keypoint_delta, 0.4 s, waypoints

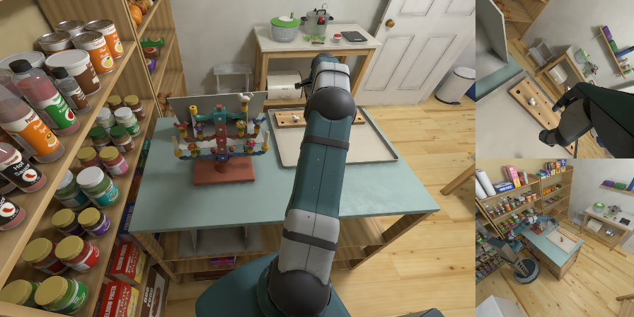R 309 554 815, 21 98 -5, -2 5 100, 28, tips 15 17 125, 15 76 126, 6 43 74. Base. Head -23 49. Camera 776, 0 75 66, 100 0 0

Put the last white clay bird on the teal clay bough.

R471646563560488576536462580t500500500i500500500m500500500 B500500500
